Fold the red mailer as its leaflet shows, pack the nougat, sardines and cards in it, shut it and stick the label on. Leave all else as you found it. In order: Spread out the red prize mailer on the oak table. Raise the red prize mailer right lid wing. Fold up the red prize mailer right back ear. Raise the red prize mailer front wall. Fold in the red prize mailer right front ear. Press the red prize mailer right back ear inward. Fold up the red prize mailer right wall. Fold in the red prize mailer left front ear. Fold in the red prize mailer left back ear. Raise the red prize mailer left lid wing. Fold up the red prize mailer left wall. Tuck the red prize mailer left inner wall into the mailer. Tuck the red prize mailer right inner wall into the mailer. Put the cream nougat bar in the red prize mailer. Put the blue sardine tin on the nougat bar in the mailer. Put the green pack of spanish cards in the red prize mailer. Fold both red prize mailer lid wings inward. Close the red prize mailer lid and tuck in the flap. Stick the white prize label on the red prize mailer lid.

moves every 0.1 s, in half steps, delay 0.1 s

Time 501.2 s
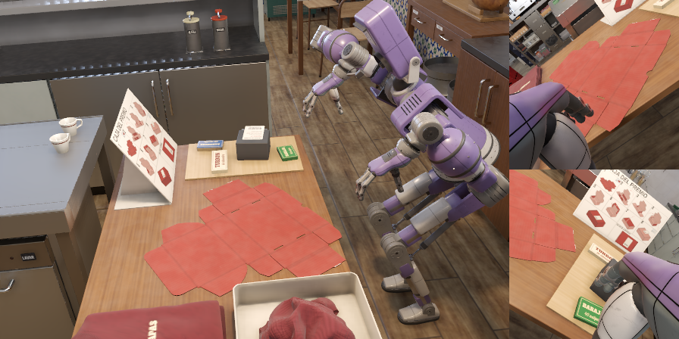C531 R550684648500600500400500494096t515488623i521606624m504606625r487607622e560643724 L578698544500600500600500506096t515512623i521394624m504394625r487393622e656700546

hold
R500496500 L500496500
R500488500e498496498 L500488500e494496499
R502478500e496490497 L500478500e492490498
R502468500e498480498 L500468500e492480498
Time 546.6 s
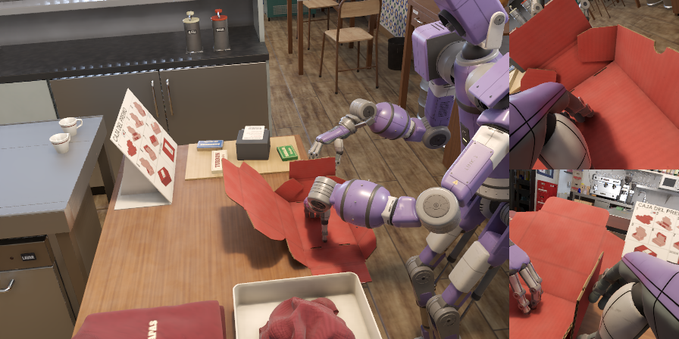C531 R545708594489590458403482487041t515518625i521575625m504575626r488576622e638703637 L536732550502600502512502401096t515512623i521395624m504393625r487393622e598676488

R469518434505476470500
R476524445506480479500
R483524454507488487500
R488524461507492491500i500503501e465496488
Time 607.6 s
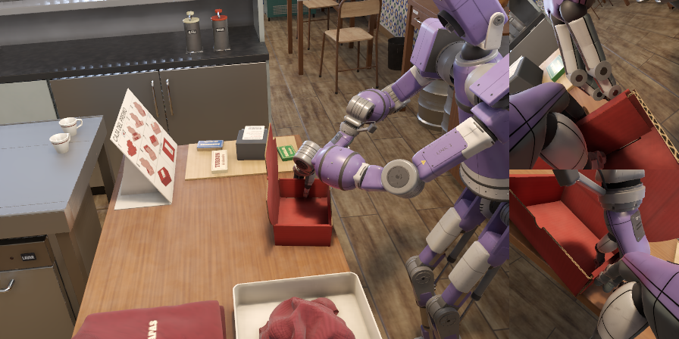C531 R557716599515599497404514474096t515488623i522606624m504606626r487607622e615683668 L529730593493600499501499400004t514466623i522448624m503445624r488442621e587677524

Ri500498500 Lt504482494i499508497m501506498
Ri500497501 Lt504485495i499506497m501505498
Ri500496501 Lt504488496i500505498
Ri499497501 Lt503489497m500504498
Ri499502500 Lt503491497i500504498
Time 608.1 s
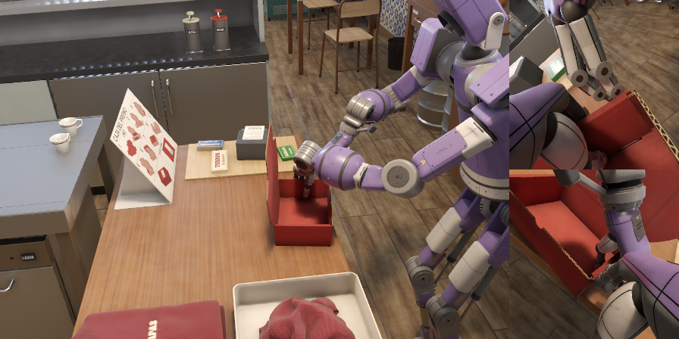C531 R557716599515599497404514474096t515488623i522601625m504606626r487607622e615683668 L529730593493600499501499400005t515466623i521447624m504445625r488443621e587677524

Ri499504499 Lt503492498i500503499
Lm500503499
Lt503493498r500499500
Ri500503499 Lt503485496i499507498m500506498r500501500
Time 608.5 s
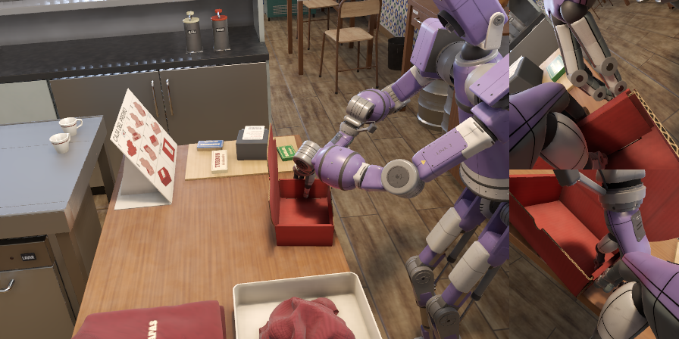C531 R557716599515599497404514474096t515488623i521602626m504606626r487607622e615683668 L529730593493600499501499400006t515467623i521446624m504445625r488443621e587677524

Lt504475490i499514495m500509496
Lt505470487i498516493m501511495r500502499
Lt505469486i498517492m501512495r500503499
Ri501503499 Li499518492
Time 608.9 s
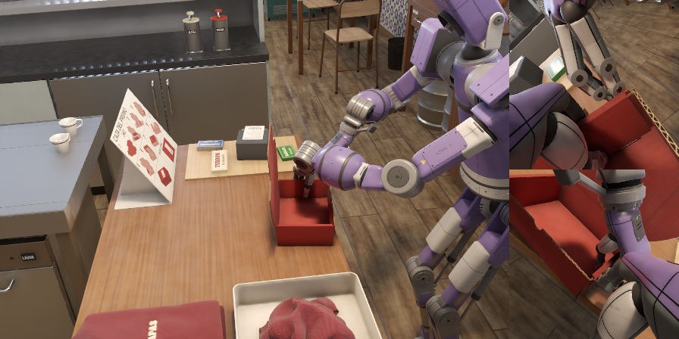C531 R557716599515599497404514474096t515488623i520604625m504606626r487607622e615683668 L529730593493600499501499400004t514466623i518448624m504446625r488444620e587677524

Lr500501500
Ri501503499 Lt506468485i498517492r500501500
hold
hold
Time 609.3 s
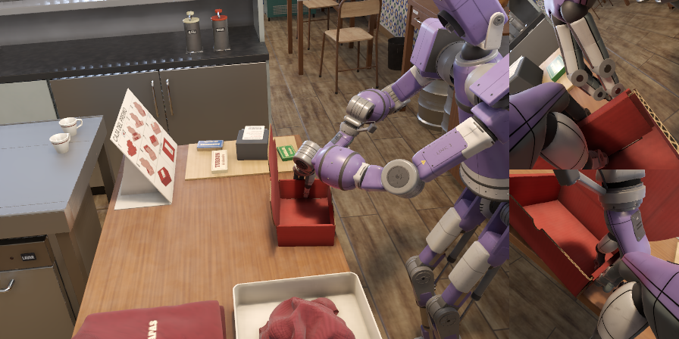C531 R557717599515599497404514474096t515488623i521606624m504606626r487607622e615683668 L529730593493600499501499400004t515466624i521448625m504447625r487444620e587677524

hold
R496478498506502497500 Lt505471487i499515493r501502500
R490460495517506492500 Lt504476490i499512494m501509495r500501500
R487456489523504488500 Lt503479492i497510495m501508496
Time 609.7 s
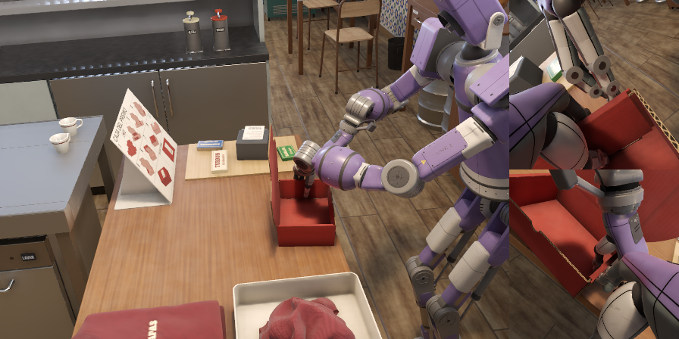C531 R557712599518598502404517477096t515488623i521607624m504606626r487607622e610683665 L529730593493600499501499400004t517467624i526449625m504447625r488445621e587677524

R490468483526502487500 Lt501481494i494508497m500507497
R494490481519500492500i500499500 Lt501483495i497508497m500506497
R498512484 Lt501485495i499508497
R499526492 Lt502486495i500507497
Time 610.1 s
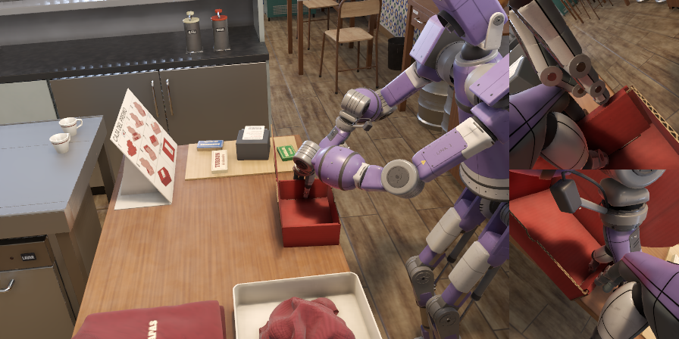C531 R555710596523596514405526480096t515488623i521606624m504606626r487607622e600684656 L529730593493600499501499400005t516466624i521447625m504447625r487445621e587677524

R500530498 Lt502487496m501505497
R502530502
Lt502488496
Li499506498m500505498
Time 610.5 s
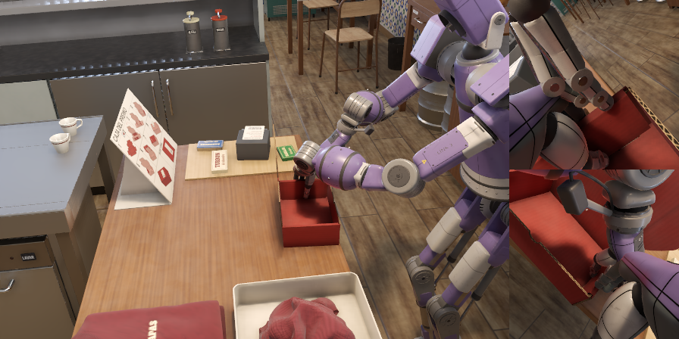C531 R555711595519597513404521480096t515488623i519602625m504606626r487607622e602685657 L529730593493600499501499400005t516467624i521447625m505447625r487445621e587677524

R504518504i503504499
R504490504i503505499
R499462508i503505498 L498498502498498500500i500505498m500504498
R479454526501492494500i501501499e474470513 L487498507498496500500t501487496e489484505
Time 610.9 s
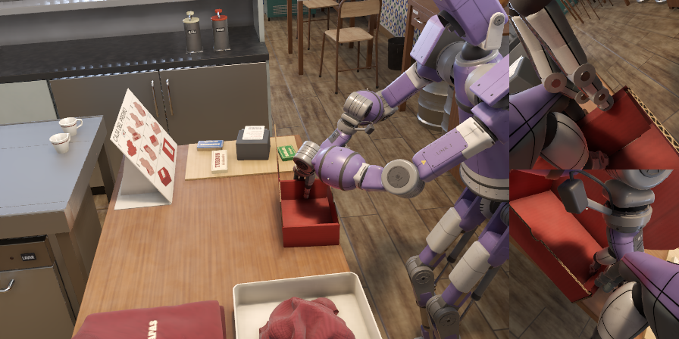C531 R555708596522597514405524480096t515488623i522608623m504606626r487607622e600684656 L529730593493600498501498400005t516468624i521448625m504447625r487445621e587677524

R465468549500484496500i499498501 L478498516500492500500e480472514
R455484564500482498500 L474500521500490500500e480468520
R457492562500482498500 L474500521500490500500e481470524
R472494539500488500500 L472500519500490500500e483470526
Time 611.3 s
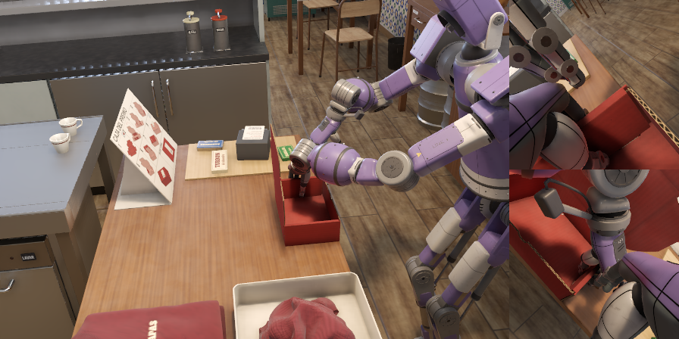C531 R547703607522596517409526469096t515488623i521605624m504606626r487607622e599676665 L524730597493600498508498400005t516467624i521447625m504447625r487445621e583671528

L474500517500490500500e485470529
R500500502 L485500510
L494498503500498502500
hold
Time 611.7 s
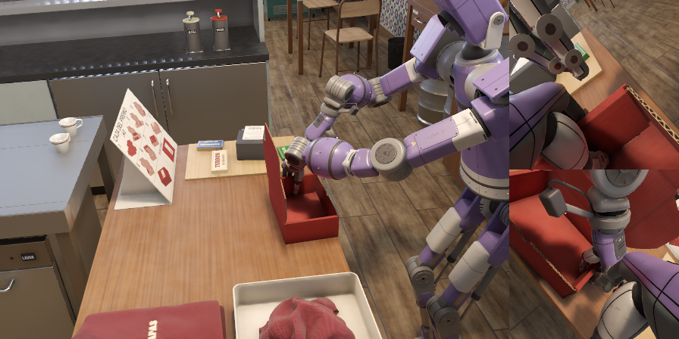C531 R546703609521596517409526467096t515488623i521606624m504606626r487607622e599675666 L520730599493600497512498401005t516467624i521447625m504448625r487445621e580667532

hold
R477488532491506505500 Lt500491497i500504498m500502499
R453476563483514510500t500502501i500498501m500498500r500498500 Lt500497499i500501499m500501499
R443482568485522512500 Lt500501500i500499500m500499500r500499500
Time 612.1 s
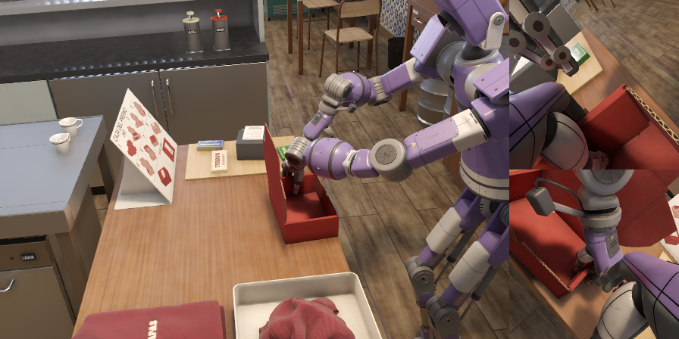C531 R541700615518598510407521470096t515489623i521605624m504606625r487606622e602673670 L520730599493600497512498401006t516468624i521447625m504447625r487445621e581667532

R443500548493526511500t500503501i500496501m500498500 Lt500501500i500499500r500498500
R440512532499530510500t500504501i500499500m499500500r500497500 L500492498500498500500t500501500i500498500m500498500r500497500
R441516524503532510500t500508502i500499500m500499500r500495500 L498478498500496500500i500499500m500499500r500499500e492490483
R441520524505532513500t500502500i500500499m500495500r500497499 L496452496500494500500t500503500i500497500m500497500r500497500e483474466
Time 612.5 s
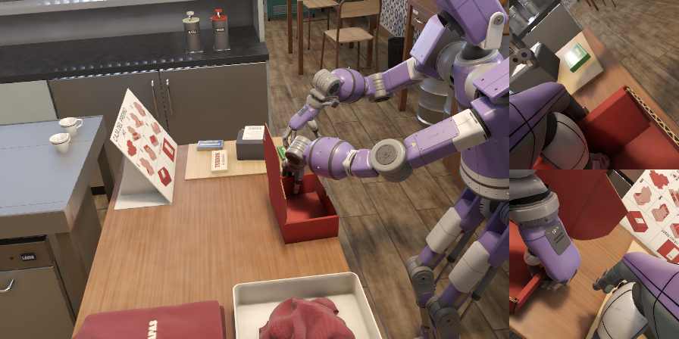C531 R528702623513599505401513489092t515494625i521598627m504604625r487602622e601673670 L520728599493600497514498401010t516470624i521445625m504445625r487443621e580666530

R443520524505532513500t500503500i500501499r500496500 L499430492500492500500t500502500i500495500m500495500r500497500e479468454
R441520524505534511500m500495500r500497500 L503420476502488500500t500507500i500489500m500489500r500491501e485474434
R441520522505534511500t500503500i500504498m500495500r500495500 L507424454504484500500t499501500i500495501m500494501r500496501
R441520522505534511500m500495500 L512438425506480501500t499506500i500492500m500492500r500492501
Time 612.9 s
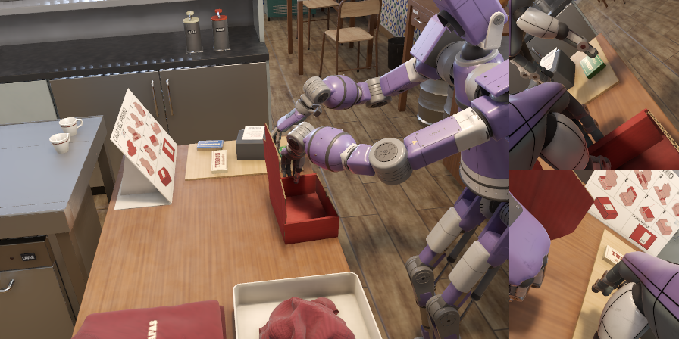C531 R516706628506600505401506514084t515497625i521595627m504598625r487597622e597676664 L521712594492600498522500402023t516475624i521436625m504436625r487436621e577661517

R446518520505530511500 L516454405508478503500t499502500i500497500m500496500r500496500
R465512512503520508500t500502500i500506498m500499500 L519464397508476501500t500508500i500492500m500492500r500492500
Rt500500499i500507498 L520464402508476499500t500503500i500497500m500498500r500497500
Ri500504498 L521470414506474497500t500507500i500493500m500494500r500493500
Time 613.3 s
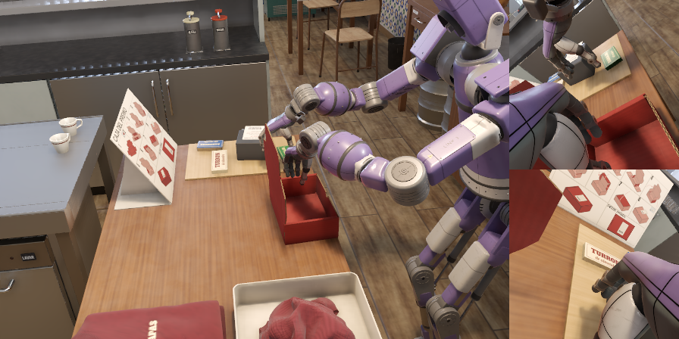C531 R508708631502600506404500528081t515500625i521596627m504595625r487595622e594677659 L524703574491600502538505408036t515480625i521430625m504429625r487429622e583662494

L521472418505470494500t500503500i500497500m500498500r500497500
L520474426503468490500t500507500i500492500m500492500r500493500e531486435
L519478432501468486500t500503500i500498500m500497500r500498500
L517478431503470486500t500507500i500493500m500493500r500493500
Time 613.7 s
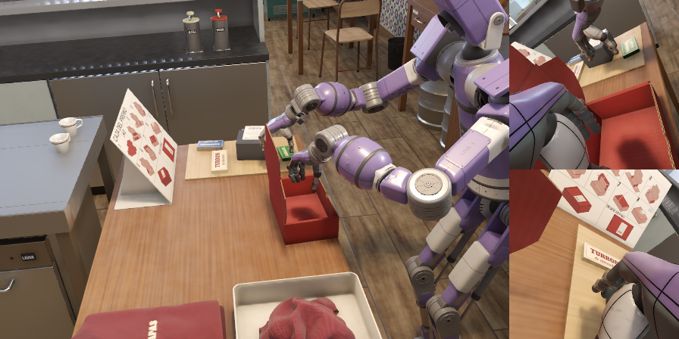C531 R508708631502600507404500528081t515499624i520595627m504595625r487595622e594677659 L529698558496600503559505419047t515486625i521423625m504423625r487423622e590660480

Rt500503501i501508498 L517478429503470488500t500503500i500498500m500498500r500497500
Rt500508501i500505499m500498500 L518480425505472488500t500507500i500493500m500493500r500493500
Rt500500501i500503498m500499500 L515480419505476488500t500503500i500497500m500497500r500498500
Rt500498500m500500499 L513482413507480489500t500507500i500493500m500493500r500493500
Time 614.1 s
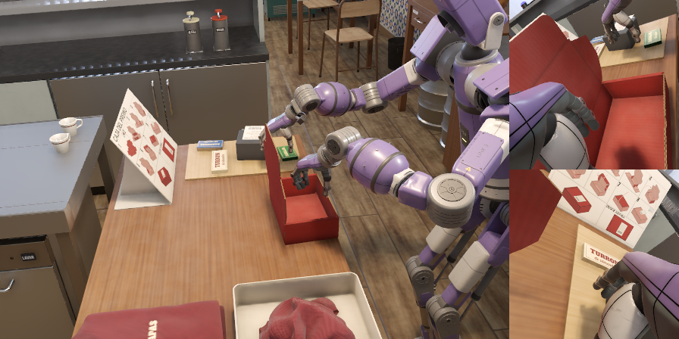C531 R508708631502600507404500528078t515503625i521599626m504594625r487595622e594677659 L533693542503600507574502433059t515492625i521418625m504418625r487417622e599657469

Ri500498499m500501500 L514482407509480489500t500503500i500497500m500497500r500497500
Ri500496500 L513484399511482491500t500508500i500492500m500492500r500492500
Rt500503500i500498500m500499500 L513486395511486493500t500504500i499496500m500496500r500496500
Rt500499500i500498500m500499500 L511486395511488493500t500508500i499492500m500492500r500492500e559468456
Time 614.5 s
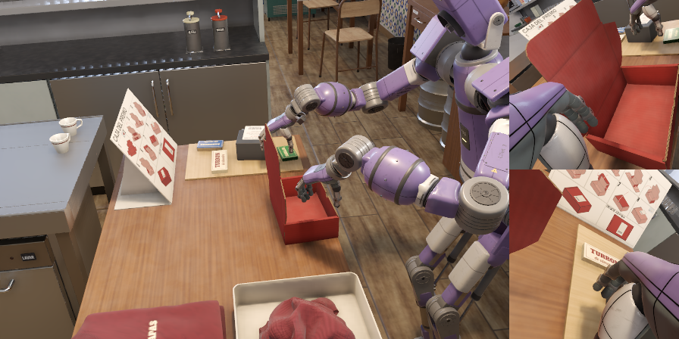C531 R508708631502600507404500528080t515500625i521596625m504594625r487595622e594677659 L536690522508598515582502443073t515498625i521410625m504411625r487410622e611653458

Ri500498500m500501500 L511486395511488493500t500505500i500496500m500496500r500496500
Rm500501500 L512484391511486491500t500509499i500492500m500491500r500491500
R500502500 L512486391511488491500t500505500i500495500m500495500r500495500
L511486393513488493500t501508499i500493500m500491500r500491500
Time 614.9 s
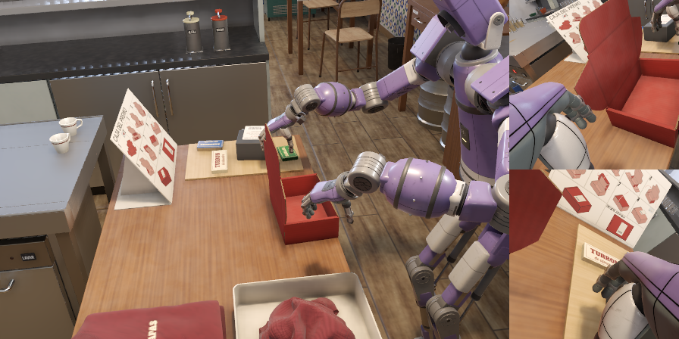C531 R508708631502600507404500528080t515499625i521594625m504595625r487595622e594677659 L538686499512596524587501451091t515508624i521402626m504402626r487402622e622647451

L511486395513488493500t501502500m500496500r500496500
L511486395511486491500t500503499i500495499m501494500r500495500
L511484393511486491500i500497499r500497500
L511484393511486493500i500497499m500496500r500496500
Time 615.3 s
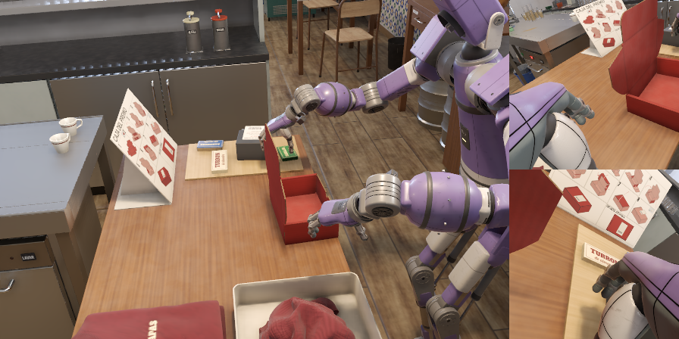C531 R508708631502600507404500528080t515499625i521594625m504595625r487595622e594677659 L541683477514593534591501460096t515511623i521396625m504396626r487395622e628643448

L510486403511488493500
L506492440
L502498480
hold
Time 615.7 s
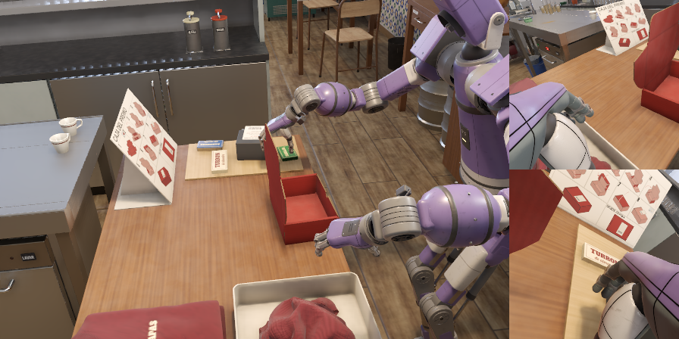C531 R508708631502600507404500528080t515499625i521594625m504595625r487595622e594677659 L542681464515591540594500465096t515512623i521394624m504394626r487393622e629642448

hold
L500500500
B500498501
B501495503
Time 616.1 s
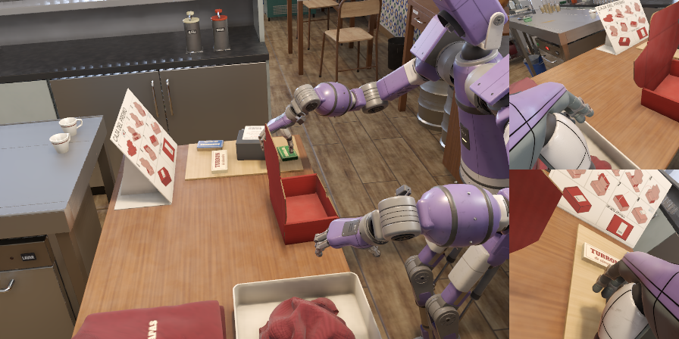C531 R508708631502600507404500528080t515499625i521594625m504595625r487595622e594677659 L542681464515591539594500465096t515512623i521394624m504394626r487393622e629642448

B503490506
B504486508
B505482511
B506479513
